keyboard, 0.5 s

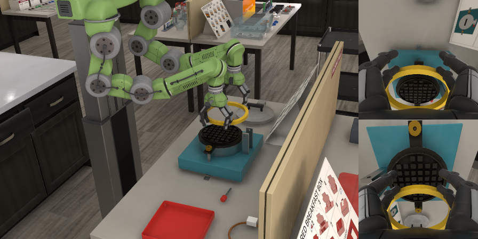R 96 894 1594, -1 100 -2, -89 0 45, 80, tips 18 -48 146, 18 48 147, -18 48 147, -18 -48 147. L 196 892 1795, 0 100 0, 90 0 -44, 79, tips 18 48 147, 18 -47 147, -18 -48 146, -18 48 147. Base. Camera 1092, -3 48 88, 100 7 0

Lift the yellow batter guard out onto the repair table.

R> d17 f10 w79 L> d18 f10 w79
